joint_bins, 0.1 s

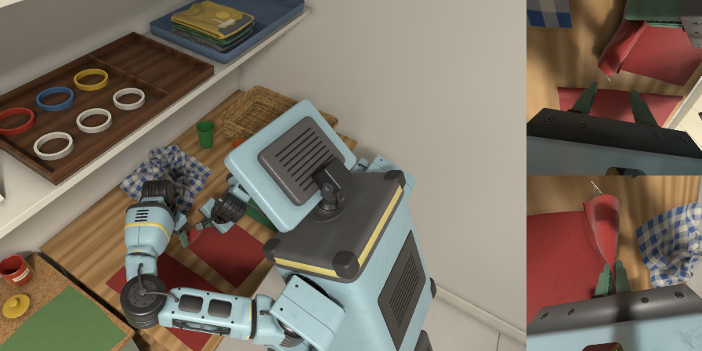R joints 132 2 -102 102 64 -83 15, 510 66 839, 54 0 -84, 84 -1 54, 7. L joints 130 35 -92 91 105 -98 -33, 523 183 874, -20 0 -98, -98 0 20, 57. Torso joints 303. Base. Camera 11 573 1867, 33 -58 -74, -83 -56 7

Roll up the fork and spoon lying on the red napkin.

129 126 125 133 118 125 137 14 128 128 128 128 128 128 128 133 128 128 128 128
